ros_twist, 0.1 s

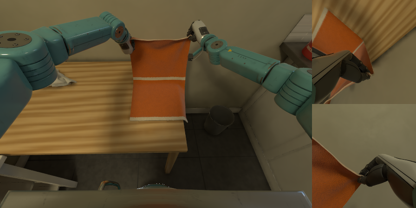R 769 -164 313, 75 15 -65, 63 16 76, 0, tips 16 38 125, 22 50 125, 3 46 125. L 764 128 292, 97 -11 -20, 21 14 97, 0, tips 14 -38 125, 22 -47 125, 3 -50 125. Base. Head 0 54. Camera 115 0 657, 58 0 -81, 0 -100 0

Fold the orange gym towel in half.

right_twist: {linear: {x: 0.034, y: -0.003, z: -0.050}, angular: {x: 0.01, y: -0.13, z: 0.01}}
right_gripper: {position: 0.000}
right_thumb: {thumb_x: 0.000, thumb_y: 0.000, thumb_z: 0.000}
right_index: {index_x: 0.000, index_y: 0.000, index_z: 0.000}
right_middle: {middle_x: 0.000, middle_y: 0.000, middle_z: 0.000}
left_twist: {linear: {x: 0.029, y: 0.000, z: -0.037}, angular: {x: 0.00, y: -0.07, z: 0.00}}
left_gripper: {position: 0.000}
left_thumb: {thumb_x: 0.000, thumb_y: 0.000, thumb_z: 0.000}
left_index: {index_x: 0.000, index_y: 0.000, index_z: 0.000}
left_middle: {middle_x: 0.000, middle_y: 0.000, middle_z: 0.000}
cmd_vel: {linear: {x: 0.000, y: 0.000}, angular: {z: 0.00}}
head: {pan: 0.00, tilt: 0.00}
